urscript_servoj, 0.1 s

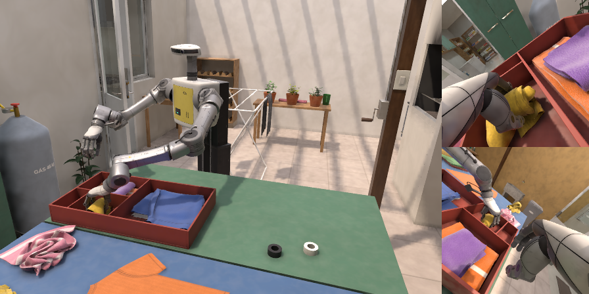R joints 52 27 -47 105 38 -70 30, 683 27 1005, 13 12 -98, 74 64 18, 40, tips 14 23 134, 25 79 135, 7 79 136, -11 79 131. L joints 55 50 -60 69 98 -41 -36, 767 287 838, 6 -8 -100, -63 77 -10, 31, tips 15 -27 134, 25 -75 136, 6 -74 136, -11 -74 131. Torso joints 757. Base. Camera 1132 1572 1595, -60 -72 -34, -77 64 2
servoj([0.9103, 0.4700, -0.8158, 1.8387, 0.6556, -1.2187, 0.5305]) # right
rq_move(157) # right
set_thumb([0.014, 0.023, 0.134]) # right
set_index([0.025, 0.079, 0.135]) # right
set_middle([0.007, 0.079, 0.136]) # right
set_ring([-0.011, 0.079, 0.131]) # right
servoj([0.9516, 0.8667, -1.0551, 1.2117, 1.7188, -0.7104, -0.6231]) # left
rq_move(179) # left
set_thumb([0.015, -0.027, 0.134]) # left
set_index([0.025, -0.075, 0.136]) # left
set_middle([0.006, -0.074, 0.136]) # left
set_ring([-0.011, -0.074, 0.131]) # left
set_torso([0.757])
set_base([0.000, 0.000, 0.0000])

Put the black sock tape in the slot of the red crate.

set_thumb([0.014, 0.022, 0.134]) # right
set_ring([-0.011, 0.080, 0.131]) # right
servoj([0.9248, 0.8844, -1.0260, 1.2318, 1.7440, -0.6941, -0.6555]) # left
rq_move(170) # left
set_thumb([0.015, -0.024, 0.134]) # left
set_index([0.025, -0.077, 0.136]) # left
set_middle([0.006, -0.077, 0.135]) # left
set_ring([-0.011, -0.077, 0.131]) # left
set_base([0.000, 0.000, -0.0005])
